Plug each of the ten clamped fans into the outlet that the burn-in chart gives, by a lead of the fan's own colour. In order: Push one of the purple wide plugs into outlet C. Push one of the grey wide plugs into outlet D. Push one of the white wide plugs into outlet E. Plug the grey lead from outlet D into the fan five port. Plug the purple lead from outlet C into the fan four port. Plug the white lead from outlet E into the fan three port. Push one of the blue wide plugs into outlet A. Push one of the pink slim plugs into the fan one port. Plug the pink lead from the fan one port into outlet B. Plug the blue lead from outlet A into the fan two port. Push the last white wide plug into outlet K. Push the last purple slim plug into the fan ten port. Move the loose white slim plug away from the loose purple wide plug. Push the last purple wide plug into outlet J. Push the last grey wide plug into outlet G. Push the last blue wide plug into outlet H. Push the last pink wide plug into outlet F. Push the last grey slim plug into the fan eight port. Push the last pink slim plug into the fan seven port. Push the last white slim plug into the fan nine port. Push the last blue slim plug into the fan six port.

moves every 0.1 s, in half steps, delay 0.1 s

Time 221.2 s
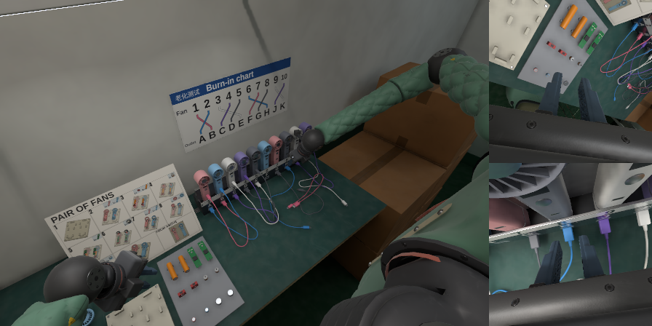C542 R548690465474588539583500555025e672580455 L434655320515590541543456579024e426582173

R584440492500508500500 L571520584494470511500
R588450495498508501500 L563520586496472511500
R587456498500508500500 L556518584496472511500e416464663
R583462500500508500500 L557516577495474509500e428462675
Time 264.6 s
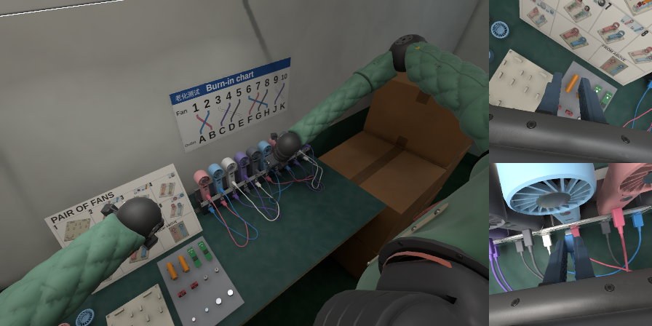C542 R518684447474588539583500556011e636571461 L417650339462588527558500581024e407567206

hold
R503498503
hold
hold
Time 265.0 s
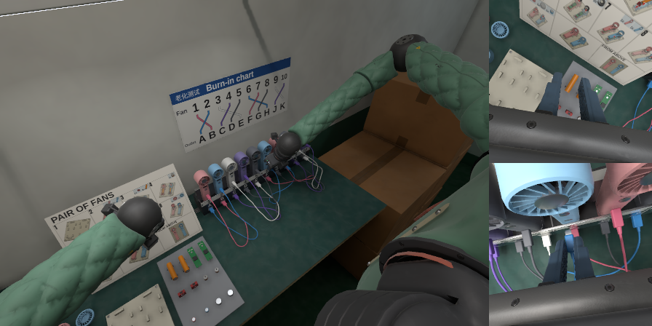C542 R518684447474588539583500556011e636571461 L417650339462588527558500581024e407567206

hold
R501498506
R500498513
R497498512
R496498511
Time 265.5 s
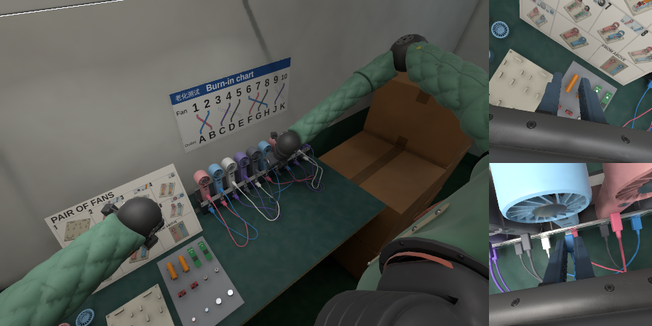C542 R517684449474588538583500556011e636571461 L417650339462588527558500581024e407567206

R496498511
R496496511
R493498514
R490498518503500501500
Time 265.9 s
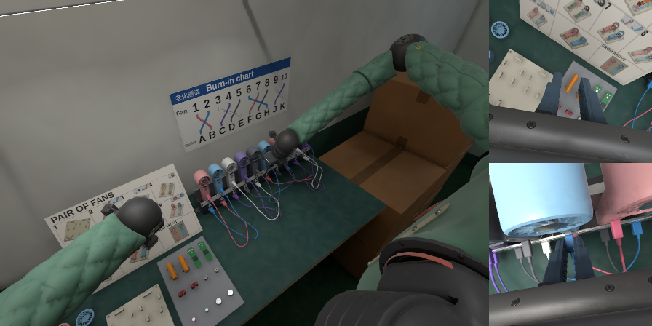C542 R516684451474589538583500556011e635571461 L417650339462588527558500581024e407567206

hold
hold
R500498504
R504498498
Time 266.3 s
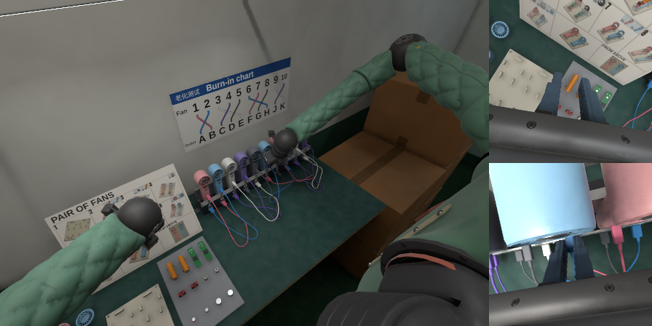C542 R516684452474589538583500556011e635571461 L417650339462588527558500581024e406567207

hold
hold
hold
hold
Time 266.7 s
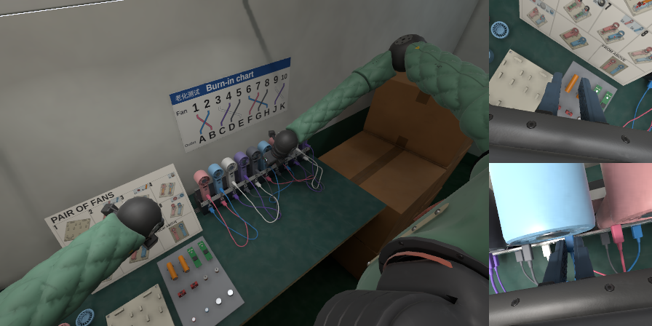C542 R516684452474588539583500556011e635571461 L417650339462588527558500581024e407567206

hold
R504498498500500500510
hold
hold
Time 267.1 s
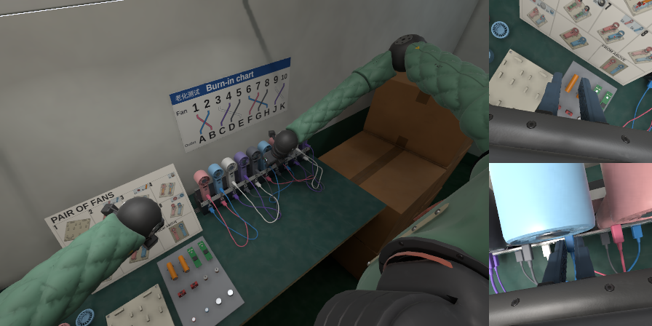C542 R516684452474588539583500556021e635571461 L417650339462588527558500581024e407567206

hold
R506486493
R513470485
R534456482496500502500
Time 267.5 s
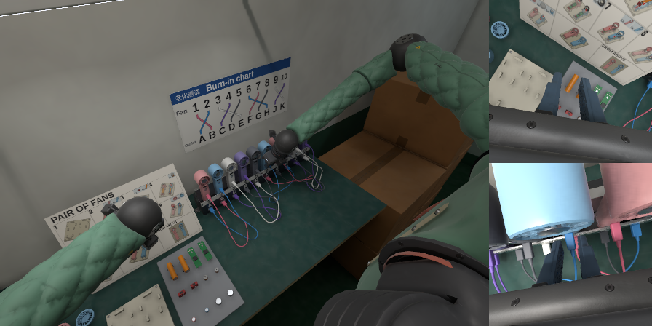C542 R517681450474588539583500556021e637570461 L417650339462588527558500581024e407567206

R564454486492500501503e568472495
R588458495488500503504e592472489
R604464501484500503500
R611472507482500504503
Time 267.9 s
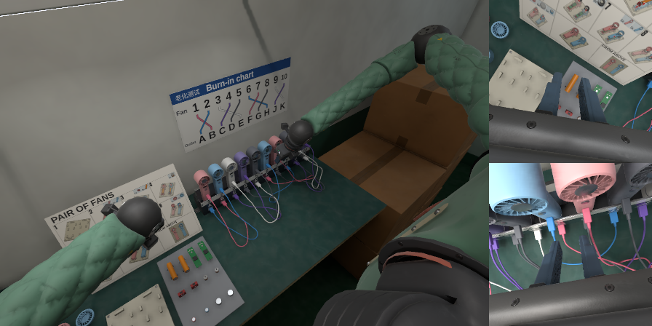C542 R533672448472591532583506556025e658564458 L417650339462588527558500581024e407566206

R610476509484500503500
R610474509484500503503e624492459
R610476509482500504500e629494450
R612476510482498504503e631504440
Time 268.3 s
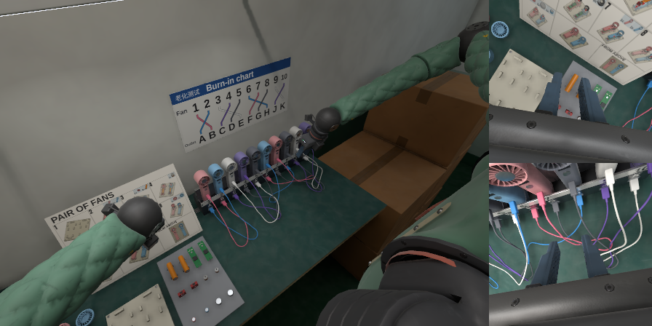C542 R557667450469593520582515555031e688563448 L417650339462588527558500581024e407567206

R617476511482498504500e629514430
R620474512482498504503
R617478511482498504500
R616478513480498505500
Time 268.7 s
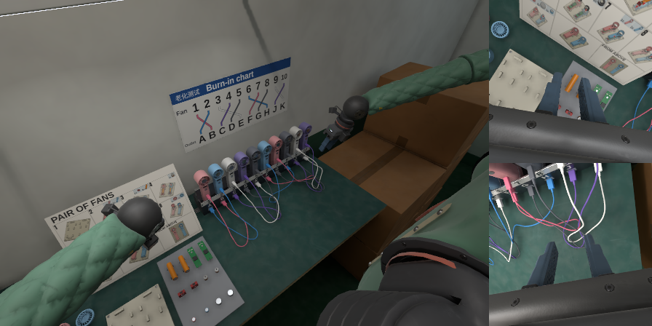C542 R582662452465594507580526554037e719569429 L417650339462588527558500581024e407567206

R616478513480498505500
R618476512482496504505
R617476511482496504500e574538416
R617476511481496502503e561526422
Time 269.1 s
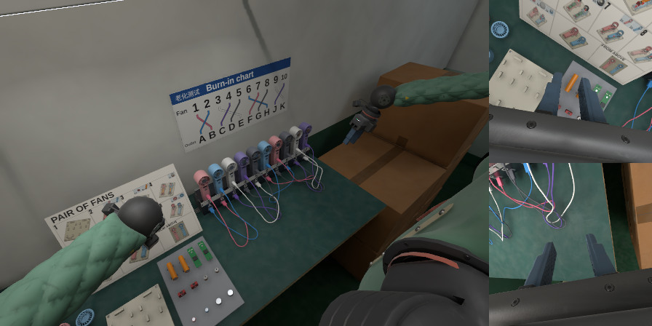C542 R607658455462592493578536551042e740579406 L417650339462588527558500581024e406566207

R617476511482496504500
R615476511482496504503
R613474512484496503500
R608478510484496503500e525522449
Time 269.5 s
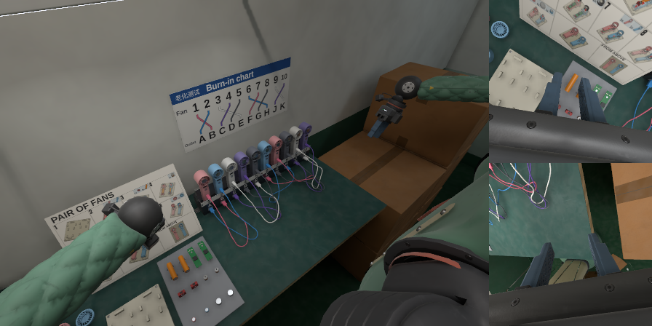C542 R633653458458589480575546548048e752584388 L417650339462588527558500581024e406566207

R587482509486496502500e516518467
R560486506491496500500
R527492501
R504496498499500498503
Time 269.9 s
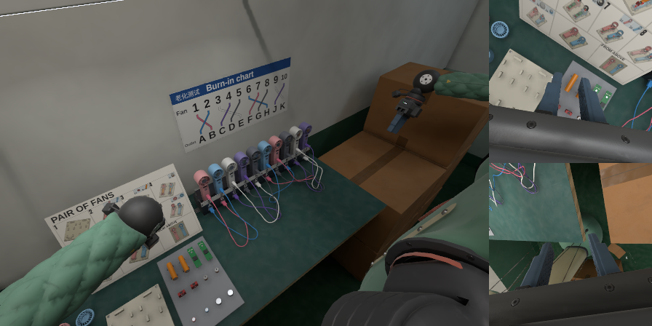C542 R646650459457586473573550546048e755587381 L417650339462588527558500581024e406566207

hold
R499496498500500500500
R501496497
hold
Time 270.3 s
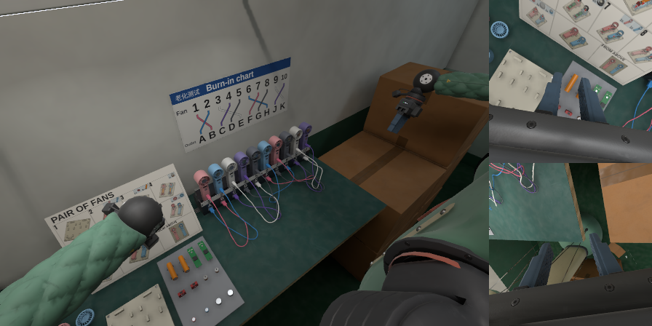C542 R646650459457586473573550546051e755587381 L417650339462588527558500581024e406566207

hold
hold
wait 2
R498496495
R495496494
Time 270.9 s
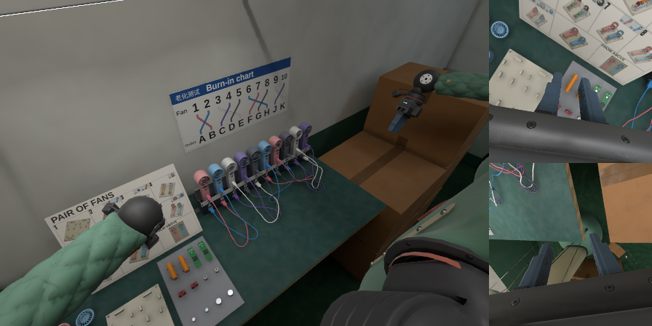C542 R646650459458586473573550546051e755587381 L417650339462588527558500581024e406566207

hold
hold
hold
hold
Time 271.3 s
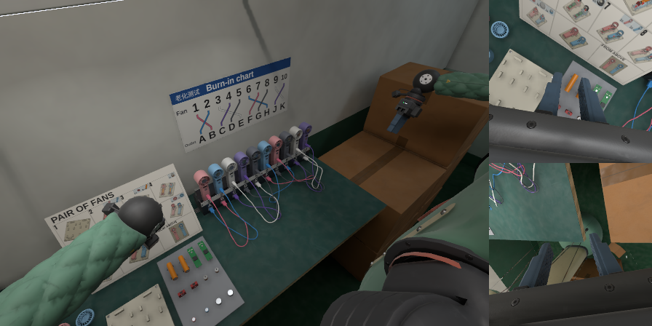C542 R645650459458586473573550546051e754587382 L417650339462588527558500581024e406566207

hold
hold
hold
hold
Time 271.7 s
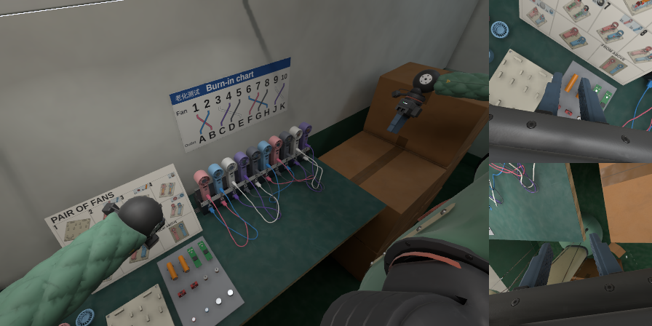C542 R645650459458586473573550546051e754587382 L417650339462588527558500581024e406566207

hold
hold
hold
hold
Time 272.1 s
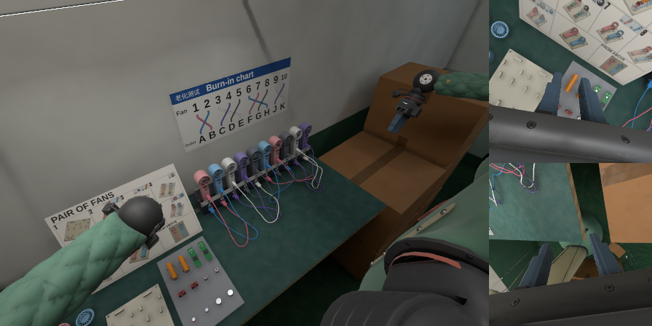C542 R645650459458586473573550546051e754587382 L417650339462588527558500581024e406566207

done
